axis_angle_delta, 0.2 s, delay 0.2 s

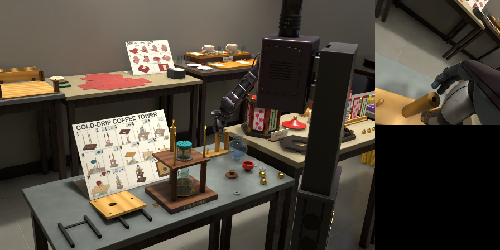R 430 -472 113, 0 0 -100, 64 -77 0, 37, tips 13 14 105, 20 64 105, 5 63 105, -8 33 55, -18 33 50. Base. Camera -187 1229 777, 40 -86 -33, -90 -43 3

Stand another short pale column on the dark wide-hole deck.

position: 0.0 0.0 -1.6; rotation: -0.87 -0.49 -0.05 0.1; gripper: 2.4; thumb: 0.0 0.6 0.0; index: 0.0 -0.7 0.0; middle: 0.0 -0.8 0.0; little: 0.0 0.0 0.0
base: 0.0 0.0 0.0
